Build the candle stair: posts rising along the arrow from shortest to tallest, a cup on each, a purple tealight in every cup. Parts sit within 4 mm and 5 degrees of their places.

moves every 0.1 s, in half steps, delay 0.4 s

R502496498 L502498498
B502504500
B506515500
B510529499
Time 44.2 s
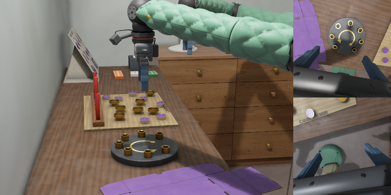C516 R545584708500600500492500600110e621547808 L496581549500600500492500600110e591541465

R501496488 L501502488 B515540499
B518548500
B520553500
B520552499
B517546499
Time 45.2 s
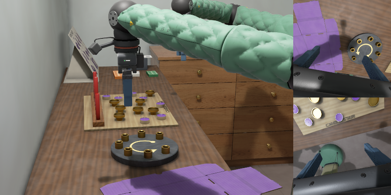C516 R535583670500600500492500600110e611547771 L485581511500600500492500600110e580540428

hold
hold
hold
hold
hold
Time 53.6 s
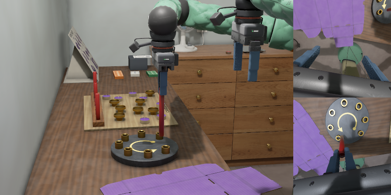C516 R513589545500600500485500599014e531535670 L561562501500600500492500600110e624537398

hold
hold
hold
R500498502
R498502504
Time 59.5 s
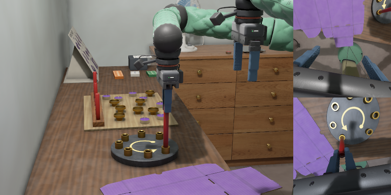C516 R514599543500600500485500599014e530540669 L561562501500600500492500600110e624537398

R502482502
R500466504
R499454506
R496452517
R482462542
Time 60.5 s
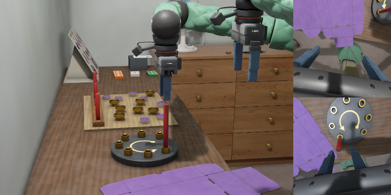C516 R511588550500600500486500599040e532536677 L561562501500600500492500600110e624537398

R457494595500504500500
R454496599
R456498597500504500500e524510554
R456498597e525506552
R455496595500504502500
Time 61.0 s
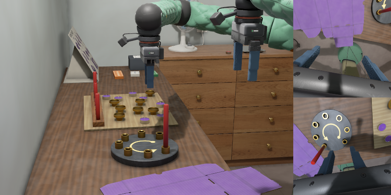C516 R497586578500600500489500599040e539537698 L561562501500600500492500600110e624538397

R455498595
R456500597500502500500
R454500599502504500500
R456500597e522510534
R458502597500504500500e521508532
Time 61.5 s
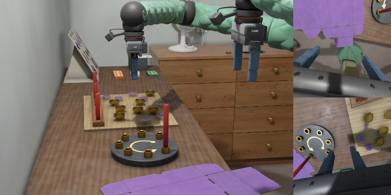C516 R486586602500600499492501600040e548539714 L561562501500600500492500600110e624538397

R456502597e519510528
R456502597500502502500e517514524
R454504599500504502500e516512522
R456506597e512508515
R455504595502504500500
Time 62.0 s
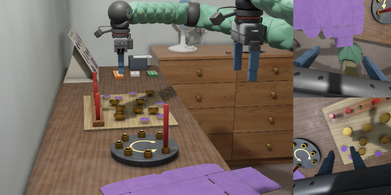C516 R473587629500600500495501600040e556541726 L561562501500600500492500600110e624538397

R455504595
R455506595500502502500
R456508597500504502500
R457508595
R455510595500504500500
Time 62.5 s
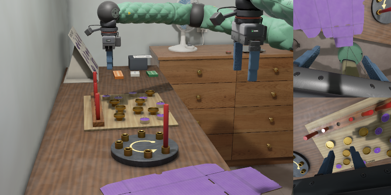C516 R460589655500600500498500600040e561543733 L561562501500600500492500600110e624538397

R457514589e491506489
R462516580502502502500
R474514559502502502500
R487514531
R495506513
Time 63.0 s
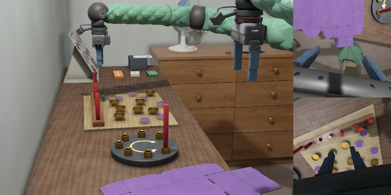C516 R447593682500600499501501600040e562546735 L561562502500600500492500600110e624538397

hold
hold
hold
hold
hold
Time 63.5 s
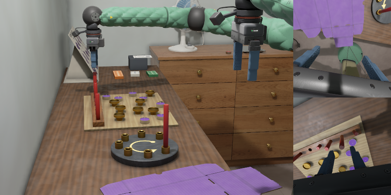C516 R441597693500600500502500600040e562547735 L561562502500600500492500600110e624538397

R504496498
hold
R502496498
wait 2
R502510500
R502522500
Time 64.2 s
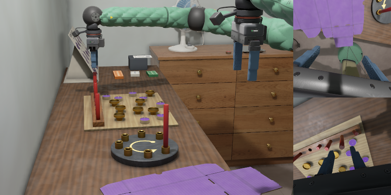C516 R442597693500600500502500600040e562547735 L561562502500600500492500600110e624538397

R502534500
R502540500
R504534500
R504522500
R502510500
hold
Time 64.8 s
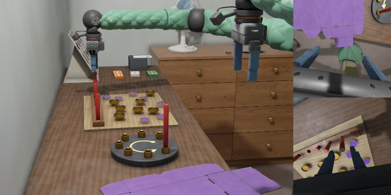C516 R441603692500600500502500600040e562550735 L561562502500600500492500600110e624538397

hold
R502494500500500500467
hold
hold
hold
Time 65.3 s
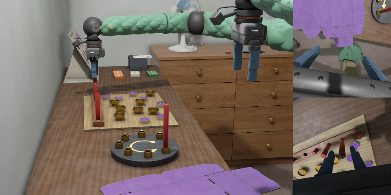C516 R441608693500600500502500600040e562552735 L561561502500600500492500600110e624538397

hold
hold
R504494500
R504480500
R502460500
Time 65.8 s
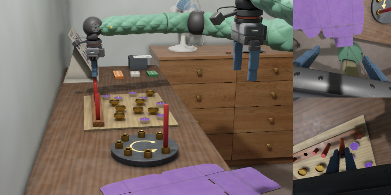C516 R441608693500600500502500600015e562552735 L561562502500600500492500600110e624538397

R502432500
R504408498
R507398487
R511402471e485458475
R523418445e483464476
R531438425
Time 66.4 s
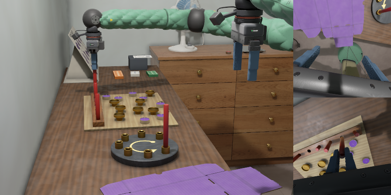C516 R442594693500600500502500600015e562547735 L561562502500600500492500600110e624538397

R537456408
R538468402
R540480399
R540488401e477494470
R542492397e474494466
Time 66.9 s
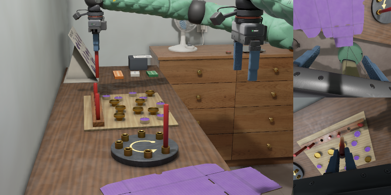C516 R448575676499600500502500600015e561538732 L561562501500600500492500600110e624538397

R540494401e472498465
R540500399e470500461
R540502399e470500459
R540504401e467502455
R540506401e467502453
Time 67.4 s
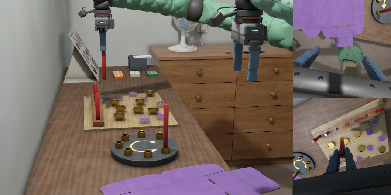C516 R459572645500600500502500600015e557536726 L561561501500600500492500600110e624538397

R540508401e467500449
R540510401
R540510403
R540512401
R538514404
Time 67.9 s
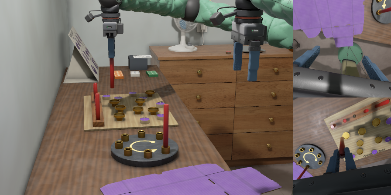C516 R469574620500600500502500600015e550534716 L561562501500600500492500600110e624538397

R540514401e465504433
R539514406e467502431
R540516403e466506425
R540520403e468510425
R538520404e470510423
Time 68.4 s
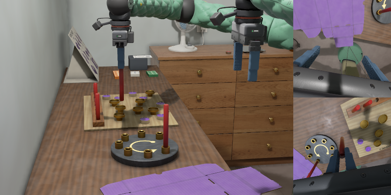C516 R479578592500600500502500600015e542534702 L561562501500600500492500600110e624538397

R539520406
R538522404
R539524406
R539526408
R537530412
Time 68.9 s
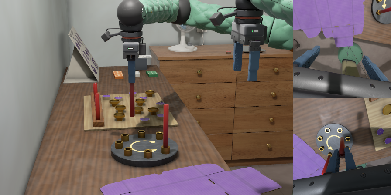C516 R489584565500600500502500600015e534535683 L561562501500600500492500600110e624538397

R534532420e484518419
R523530447e491514447
R512524475e492520465
R505514493
hold
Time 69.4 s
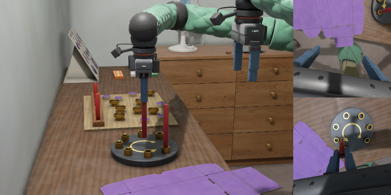C516 R499593539500600500502500600015e529538662 L561562501500600500492500600110e624537398

hold
hold
hold
hold
R502496504
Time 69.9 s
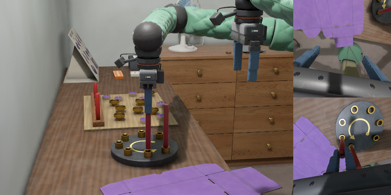C516 R500597535500600500502500600015e528539659 L561562501500600500492500600110e624537398

R501496506
hold
R502496504
hold
hold
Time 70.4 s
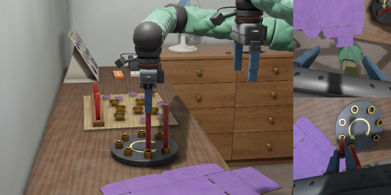C516 R500597535500600500502500600015e529539659 L561562501500600500492500600110e624537398

R502500502
R502504502
R502506502
R502508502
R502508502
R502508502
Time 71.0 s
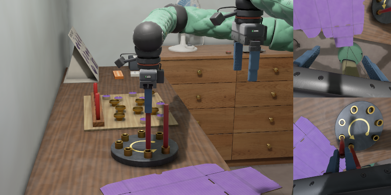C516 R500598536500600500502500600015e528540659 L561562501500600500492500600110e624537398

R502508502
R502508502
R502508502
R502508502
R502508502
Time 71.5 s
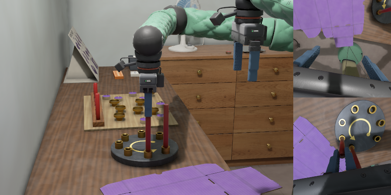C516 R500601536500600500502500600015e528541659 L561562501500600500492500600110e624537398

R502508502
R502504504
R502500504
hold
hold
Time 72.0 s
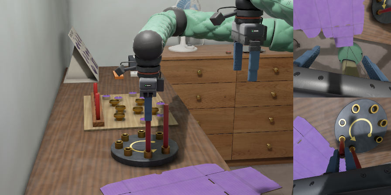C516 R500604535500600500502500600015e528543659 L561562501500600500492500600110e624537398

R502498502500500500525
hold
hold
hold
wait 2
R502488502
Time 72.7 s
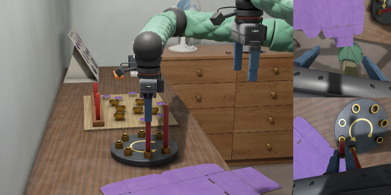C516 R500604536500600500502500600034e528543659 L561562501500600500492500600110e624537398

R502474502
R500458504
R499448508
R488450525
R473464553500498500500
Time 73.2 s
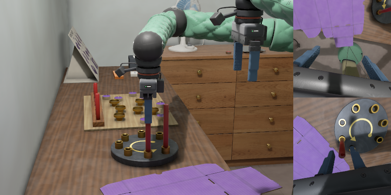C516 R500603535500600500502500600040e528542659 L561562501500600500492500600110e624537398

R459478576500496500500
R449486592500494500500e510502555
R447492596500494500500e512504557
R449494594500494500500
R451498593500494500500
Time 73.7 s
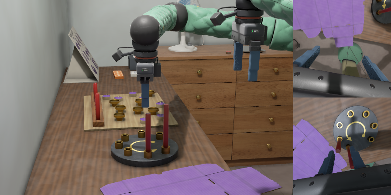C516 R496592543500600500501500600040e530538668 L561562501500600500492500600110e624537398

R449500594500494500500
R449502594500494500500
R449504594
R447506596502496502500e514512541
R447508596502494502500e514510537
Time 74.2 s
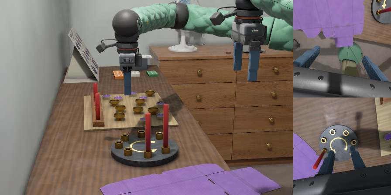C516 R481591569500600499495501600040e535540686 L561562501500600500492500600110e624538397

R449508596500494500500e511512531
R449512596500494500500
R449514592500494500500
R453520589500494500500
R463524572
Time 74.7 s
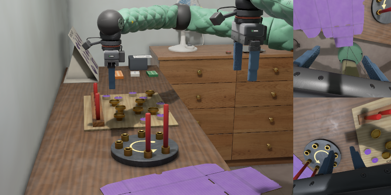C516 R466593595500600500490500600040e540542700 L561562501500600500492500600110e624537397

R476524545500498502500
R490514521
R497504510
hold
R502498502
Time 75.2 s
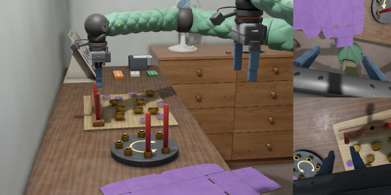C516 R454599617500600499485501599040e543546708 L561562501500600500492500600110e624538397

hold
hold
R502508502
R502522502
R502534502
R502542502
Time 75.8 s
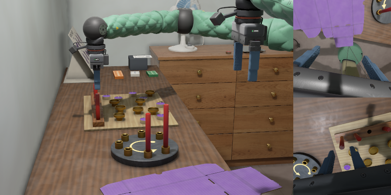C516 R453601619500600500485500599040e543547709 L561562501500600500492500600110e624538397

R502534502
R502522502
R502510502
hold
R502498502
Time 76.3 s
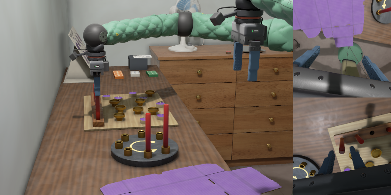C516 R453610619500600500485500599040e543551709 L561562501500600500492500600110e624538397

R502498504500500500467
hold
hold
hold
hold
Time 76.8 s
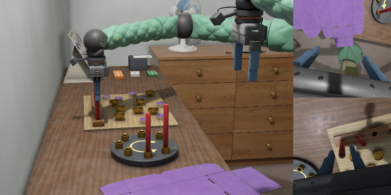C516 R453612619500600500485500599033e543552709 L561562501500600500492500600110e624538397

hold
R502490502
R502474502e490490483
R502458500e495482486
R504448498
R510448483
R520456458
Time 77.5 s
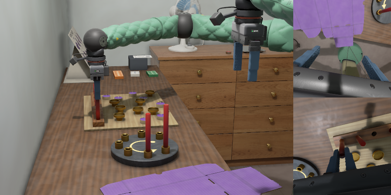C516 R453610619500600500485500599014e543551709 L561562501500600500492500600110e624538397

R529466433
R538474416
R541480409
R541484407e474492438
R541488407
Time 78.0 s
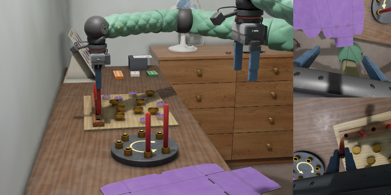C516 R456598609500600500485500599014e541545704 L561562501500600500492500600110e624538397

R541488409
R541490407
R541494407
R541496407
R541498407
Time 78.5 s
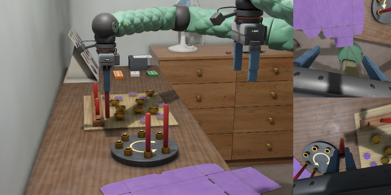C516 R467595583500600500485500599014e536542691 L561562501500600500492500600110e624538397

R541500407e482498421
R543504407
R538508416
R535516424
R525522447
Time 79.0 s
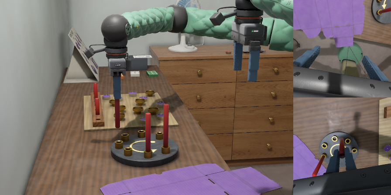C516 R478595557500600500485500599014e531541672 L561562501500600500492500600110e624538397

R512524479
R504518498
hold
hold
hold
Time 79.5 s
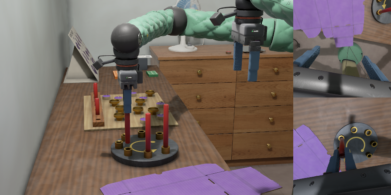C516 R485600540500600500485500599014e528543659 L561562501500600500492500600110e624537398

hold
R502500502
R500504504
R500506504
R502506504
